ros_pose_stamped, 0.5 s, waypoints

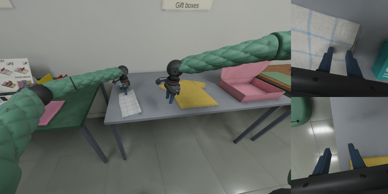R 619 -201 141, 0 0 -100, 99 17 0, 40. L 888 115 20, 0 0 -100, 98 21 0, 29. Base. Camera 150 -8 549, 78 -6 -63, -8 -100 0
right_pose: {position: {x: 0.6195, y: -0.2005, z: 0.1411}, orientation: {x: -0.644, y: -0.765, z: 0.001, w: 0.001}}
right_gripper: {position: 0.0396}
left_pose: {position: {x: 0.8877, y: 0.1152, z: 0.0200}, orientation: {x: -0.630, y: -0.777, z: 0.000, w: 0.003}}
left_gripper: {position: 0.0287}
base: {forward: 0.0000, left: 0.0000, turn_left: 0.000}

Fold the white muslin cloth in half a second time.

right_pose: {position: {x: 0.6194, y: -0.2005, z: 0.1412}, orientation: {x: -0.644, y: -0.765, z: 0.001, w: 0.001}}
left_pose: {position: {x: 0.8878, y: 0.1152, z: 0.0156}, orientation: {x: -0.630, y: -0.777, z: -0.001, w: 0.003}}
